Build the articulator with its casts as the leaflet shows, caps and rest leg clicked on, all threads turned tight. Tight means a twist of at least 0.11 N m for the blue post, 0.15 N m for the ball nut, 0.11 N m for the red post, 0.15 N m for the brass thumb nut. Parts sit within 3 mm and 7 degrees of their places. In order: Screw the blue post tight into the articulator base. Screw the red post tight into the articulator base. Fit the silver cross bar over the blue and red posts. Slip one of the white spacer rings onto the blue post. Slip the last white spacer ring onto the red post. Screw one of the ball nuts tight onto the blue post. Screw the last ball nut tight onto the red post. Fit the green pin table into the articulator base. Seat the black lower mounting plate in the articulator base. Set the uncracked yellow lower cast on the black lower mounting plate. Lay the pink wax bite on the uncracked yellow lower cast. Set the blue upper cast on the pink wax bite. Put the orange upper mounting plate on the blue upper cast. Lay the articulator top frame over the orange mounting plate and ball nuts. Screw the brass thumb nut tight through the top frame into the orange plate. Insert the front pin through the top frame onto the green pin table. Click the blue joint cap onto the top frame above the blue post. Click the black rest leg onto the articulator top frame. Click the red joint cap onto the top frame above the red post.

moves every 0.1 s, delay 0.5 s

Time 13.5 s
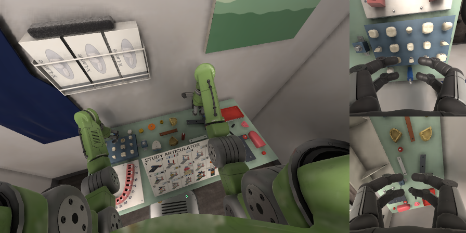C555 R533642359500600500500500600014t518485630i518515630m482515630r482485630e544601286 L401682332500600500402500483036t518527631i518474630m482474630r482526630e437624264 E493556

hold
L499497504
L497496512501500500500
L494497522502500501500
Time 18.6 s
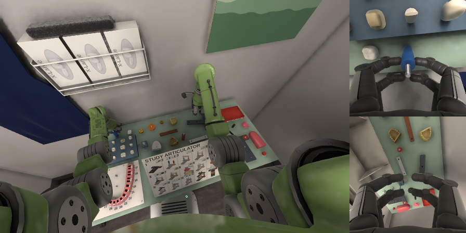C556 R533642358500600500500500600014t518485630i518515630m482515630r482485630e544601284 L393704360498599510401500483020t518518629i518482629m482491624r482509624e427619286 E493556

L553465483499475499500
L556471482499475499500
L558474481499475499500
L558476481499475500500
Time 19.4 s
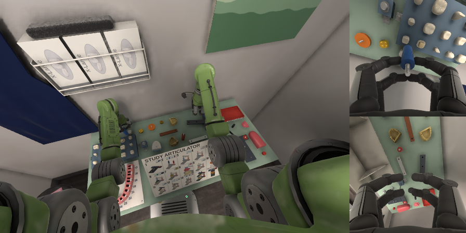C556 R533642358500600500500500600014t518485630i518515630m482515630r482485630e544601285 L423679350494599508422500437019t518517631i518482630m482493626r482507626e444626270 E493556

L552484483500478500500e514495495
L544490485500482500500
L531496490500487499500
L519500493500492499500
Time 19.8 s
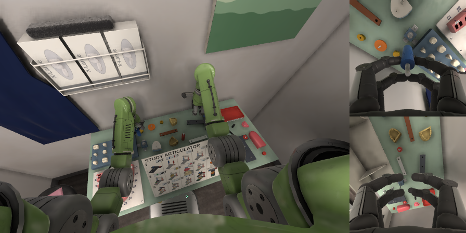C556 R533642359500600500500500600014t518485630i518515630m482515630r482485630e544601285 L447669342491599505450500414019t518517631i518482630m482493626r482507626e451625263 E493556

L509500496
hold
hold
L499500499
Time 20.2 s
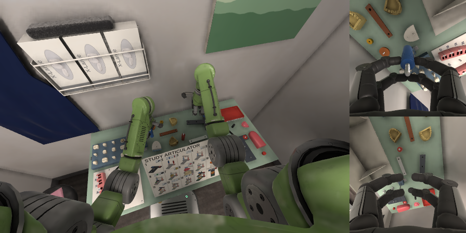C556 R533642359500600500500500600014t518485630i518515630m482515630r482485630e544601285 L465665336489599503474501403019t518517631i518482630m482493626r482507626e456624261 E493556

hold
B500500499
B502498493
L500499499500499500500 B504494481
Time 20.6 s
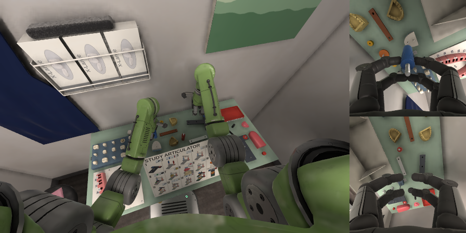C556 R533642359500600500500500600014t518485630i518515630m482515630r482485630e544601285 L468665335490599503477501403019t518517631i518482630m482493626r482507626e457625261 E493556

B507489467
B510485454
B512482443
B513479434
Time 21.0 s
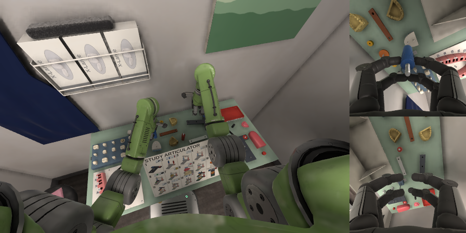C556 R533642359500600500500500600014t518485630i518515630m482515630r482485630e544601285 L467665336490599503477501403019t518517631i518482630m482493626r482507626e457625262 E493556

B514477427
B515476424
B515475423
B515476424
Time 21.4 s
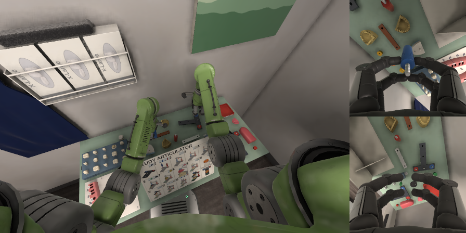C556 R534642359501600500500500600014t518485630i518515630m482515630r482485630e545601286 L468665336490599503478501403019t518517631i518482630m482493626r482507626e458625262 E493556

B514477429
B513480435
B511483445
B509487456
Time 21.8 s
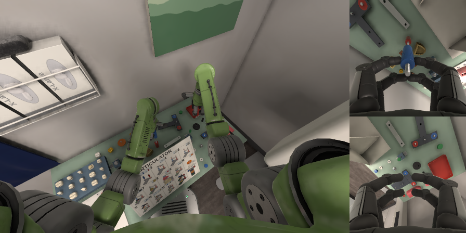C556 R533642358500600500500500600014t518485630i518515630m482515630r482485630e544601284 L467665335490599503478500403019t518517631i518482630m482493626r482507626e457625261 E493556

B506490470
B503495484
hold
hold
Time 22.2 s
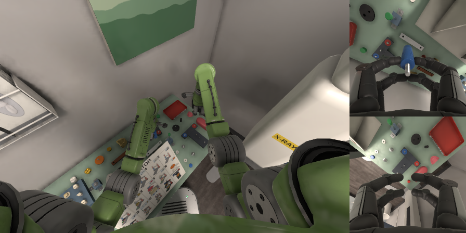C556 R533643358500600500500500600014t518485630i518515630m482515630r482485630e543601284 L467665335490599503478500403019t518517631i518482630m482493626r482507626e456624260 E493556

hold
hold
hold
hold
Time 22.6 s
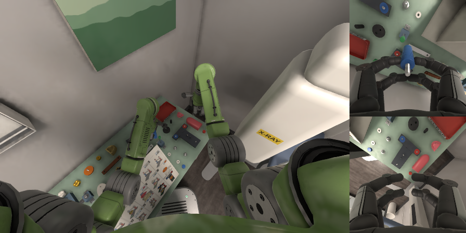C556 R533642358500600500500500600014t518485630i518515630m482515630r482485630e543601284 L467665335490599503478500403019t518517631i518482630m482493626r482507626e456625261 E493556

hold
hold
hold
hold
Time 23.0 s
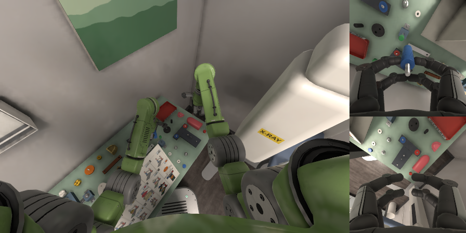C556 R533642359500600500500500600014t518485630i518515630m482515630r482485630e544601285 L468665336490599503478500403019t518517631i518482630m482493626r482507626e457625262 E493556

R499504498500501500500t500503500i500498500m500498500r500502500 L504499502
R499511496500502501500t500505500i500496500m500496500r500504500 L511500505
R499524494501503502500i500496500m500496500r500504500 L521504511500499500500
R499537492501504503500t500504500i500495500m500496500r500505500 L530510516500498500500
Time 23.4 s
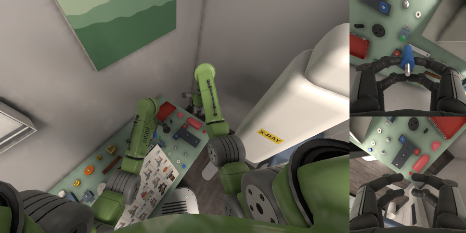C556 R533642359500600500500500600014t518485630i518515630m482515630r482485630e544601285 L467665335490599503478500403019t518517631i518482630m482493626r482507626e457625261 E493556

R499551489501506504500t500503500i500496500m500496500r500504500 L536522520
R498558488501507505500t500503500i500495500m500496500r500505500 L539533521500498500500
R497562487501508505500t500503500i500495500m500495500r500505500 L539540521501498499500
R497563488502508505500t500504500i500496500m500495500r500504500 L537541520501498499500
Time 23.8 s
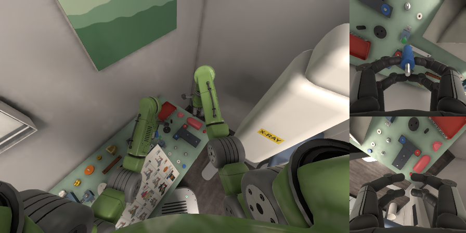C556 R533647358499600500502500600007t518489630i518512630m482512630r482488630e544604283 L472666338490599503478500402019t518517631i518482630m482493626r482507626e459624265 E493556

R497563487502508505500t500502498i500496497m500496497r500504497 L531538516501498499500
R497561488501508505500t500506496i500490494m500490494r500510494 L525531513501498499500
R497554489501507505500t500502498i500496498m500496498r500504498e502522490 L517522508e507496509
R498545490501505504500m500497499 L510513504e505495507
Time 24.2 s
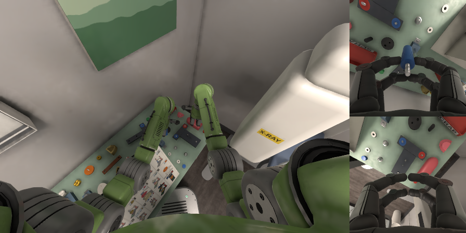C556 R531671353493600501512500599000t518493631i518507630m482508630r482493630e545616276 L487679347489599501481499402019t518517631i518482630m482493626r482507626e466626275 E493556

R498536489501503501500t500501499i500498499m500498499r500503499 L506500504501499498500
R497525490502501499500 L503493505
R497511495r500503498
R499502499502500499500
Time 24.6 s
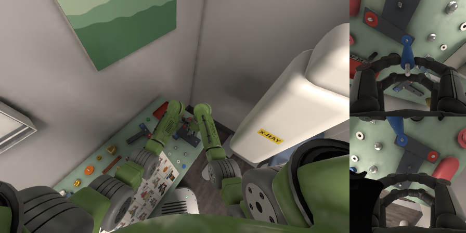C556 R530695350485599504524500597000t518494630i518505630m482506630r482494630e547625271 L497693352488599501483499401019t518517631i518482630m482493626r482507626e472624281 E493556

Rr500502498 L499499499499499499500
hold
hold
hold
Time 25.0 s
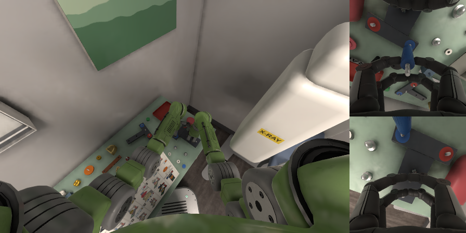C556 R530706347483598504527501596000t518493630i518506630m482507630r482494630e547628269 L499694354489599502483501401019t518517631i518482630m482493626r482507626e473623283 E493556

Rt500501499
hold
R498500499i500498499 L499499499
R498501499 L498499499
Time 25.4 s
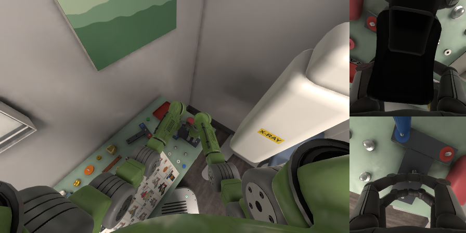C556 R530706347483598504527500596000t518493630i518506630m482507630r482494630e547628269 L499694354490599501484500401019t518517631i518482630m482493626r482507626e473623283 E493556

hold
Rm500498499
hold
L500499498
L501500497
L502500496
L502502496
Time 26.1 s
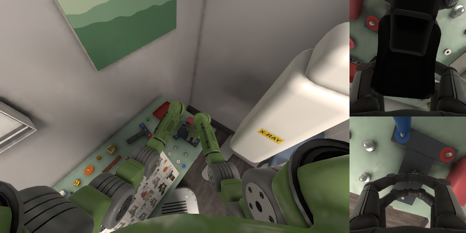C556 R529706347483598504527500596000t518493630i518506630m482507630r482494630e547628269 L499694354490599501484500401019t518517631i518482630m482493626r482507626e472623283 E493556

Rr500502499 L501503497501500500500
L500505498
L499505499
L499505499
L499504499
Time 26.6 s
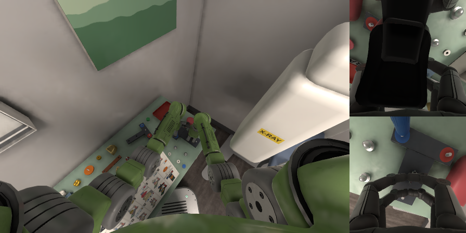C556 R529706347483598504527500596000t518493630i518506630m482507630r482494630e547628269 L500694353490599501484500401019t518517631i518482630m482493626r482507626e473623282 E493556

L499505498
L499499499
L499498498
hold
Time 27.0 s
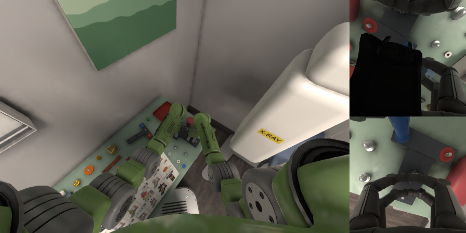C556 R529706347483598504527500596000t518493630i518506630m482507630r482494630e547628269 L500697353490599502484501401019t518517631i518482630m482493626r482507626e473624282 E493556

hold
hold
hold
L499496498
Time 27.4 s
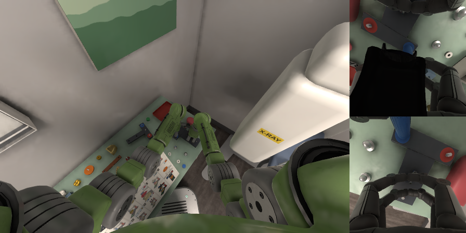C556 R529706347483598504527500596000t518493630i518506630m482507630r482494630e547628269 L500697353490599502484501401019t518516630i518482630m482493626r482507626e473624283 E493556

L499493498
L499491499
L499492499
hold
hold
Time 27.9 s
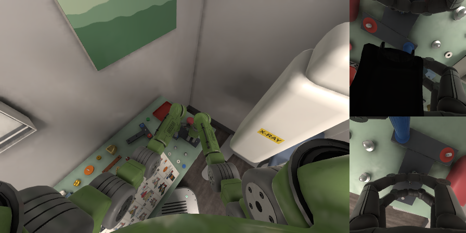C556 R529706347483598504527500596000t518493630i518506630m482507630r482494630e547628269 L500696353490599502484500401019t518516630i518482630m482493626r482507626e473624282 E493556

hold
Rm500499499
hold
hold
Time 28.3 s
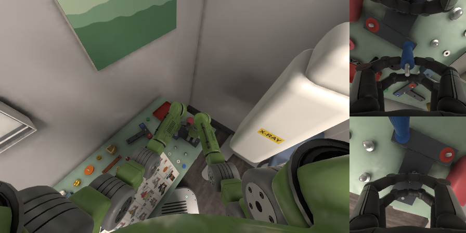C556 R529706347483598504527500596000t518493630i518506630m482507630r482494630e547628269 L500694353490599502484501401019t518516630i518482630m482493626r482507626e473624282 E493556

Rm500498499
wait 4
L499497499
hold
hold
hold
L500499498499500500500
L501500498
L502501498499500499500
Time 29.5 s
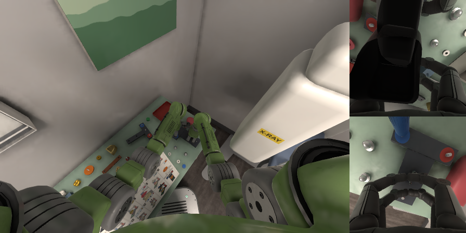C556 R529706347483598504527500596000t518493630i518506630m482507630r482494630e547628269 L500693353490599502484500401019t518516630i518482630m482493626r482507626e473624282 E493556

L501504498
Rm500497499r500503499 L500504499
L499505499
L499504500
L499505499
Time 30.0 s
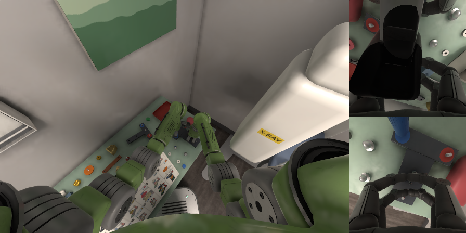C556 R529706347483598504527500596000t518493630i518506630m482507630r482494630e547628269 L500694352490599501484499401019t518516630i518482630m482493626r482507626e473623282 E493556

L499505499
hold
L499503498
L499499498
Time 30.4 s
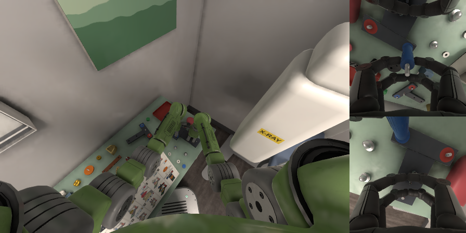C556 R529706347483598504527500596000t518493630i518506630m482507630r482494630e547628269 L500696352490600501484499401019t518516630i518482630m482493626r482507626e473623283 E493556

hold
L499499499
hold
hold
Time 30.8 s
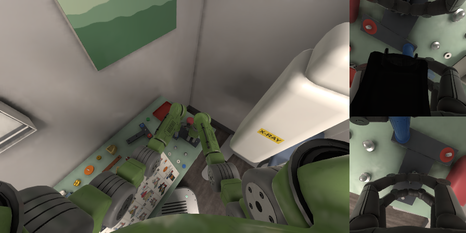C556 R529706347483598505527500596000t518493630i518506630m482507630r482494630e547628269 L501697353491600501484499401019t518516630i518482630m482493626r482507626e473623283 E493556

Rr500502498
R500502498m500498498 L500499500500512500500
R501507497 L500499503500535500500
R502510496m500498499r500502499 L502499505500551500500t500491495i500515492m500502499r500498499
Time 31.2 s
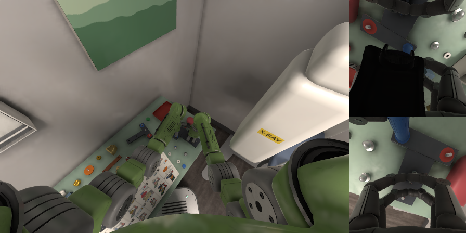C556 R529706347483598504527500596000t518493630i518506630m482507630r482494630e547628269 L501697352491600500484499401019t518516630i518482630m482493626r482507626e473623283 E493556

R502510496 L503499505500557500500t500491496i500515493m500501499r500499499
R500509497 L504499503500557500500
R500507498m500498499 L505499502500557500500t500492496
R499508498i500499500 L506499502500557500500
R498507500 L508499499500558500500
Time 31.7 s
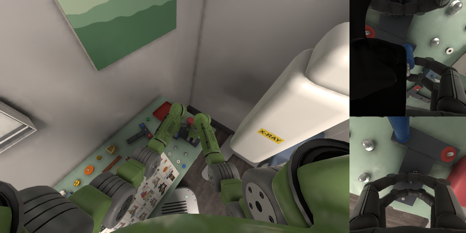C556 R530708347483598504527500596000t518493630i518506630m482507630r482494630e547629269 L501697353491600503454499411019t518516630i518482630m482493626r482507626e473624282 E493556

R497506501 L509499497500559500500
R497508501i500499499 L509499495501559500500
R497508500 L507500496501558500500
L507501493500558500500
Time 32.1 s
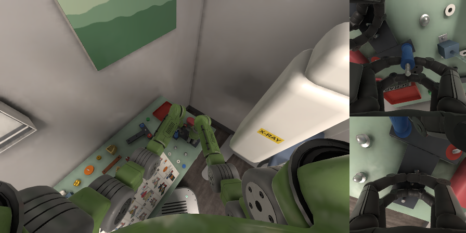C556 R531712346482598506526499596000t518493630i518505630m482507630r482494630e547630268 L503697356496600508404499474019t518517631i518482630m482493625r482507625e472624282 E493556

L506501488501559500500
L505501484502560499500i500512493m500497500r500497499
Rm500499500r500500501 L506499485503560499500i500512494m500496500
L502500491503560500500m500499500
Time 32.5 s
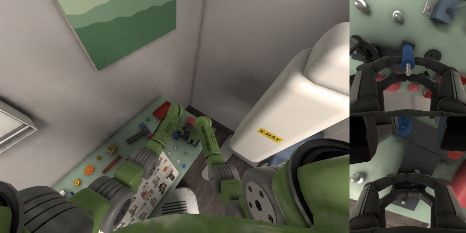C555 R531712347482598507525497597000t518493630i518506630m482507628r482494628e547631267 L506697357504600508416499554019t518517631i518483631m482495625r482507626e472622284 E493556

R497507500495502498500 L498500494501559500500i500513493
Rr500500502 L496500495500558500500m500501499
Rm500500502 L495500495500558500500
L494500495500558500500e503489506
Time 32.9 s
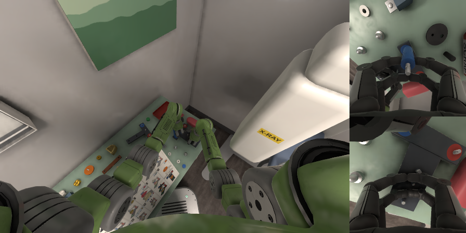C555 R531712347481598510525495597000t518493630i518505628m482506628r482494627e548631268 L508697353509600501482501598019t518517631i518482631m482494626r482508626e471622283 E493556

L494500494500558500500e503489504
Rm500500502 L493501491501559500500
Rt500502499i500495498m500498501r500500502 L493502490502560499500
Rt500505497i500491495m500493497r500504499 L492504489503561498500
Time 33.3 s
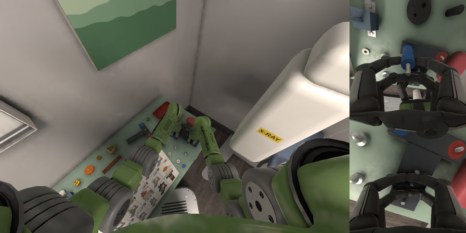C555 R531713347484599506528499596000t518493630i518505629m482506627r482494627e547630269 L507697350508600495562499578019t518517631i518482631m482493626r482507626e472619285 E493556

Rt500502499i500497499m500498500r500499501 L492505489503563497500
Rt500501500i500499500r500498502 L495500499506563497500
Rt500501500m500500501 L497501502503561498500
Rm500500501 L497500505503560499500
